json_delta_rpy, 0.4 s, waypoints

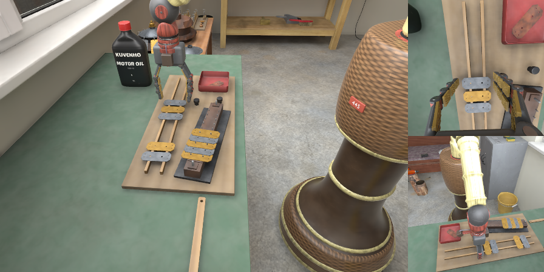R 737 -253 51, -1 0 -100, -93 36 1, 89. Camera 824 507 504, -18 -74 -65, -97 26 -2

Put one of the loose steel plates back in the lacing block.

{"arm": {"position": {"x": -0.1, "y": 0.2, "z": -12.6}, "grip": 0.57}}
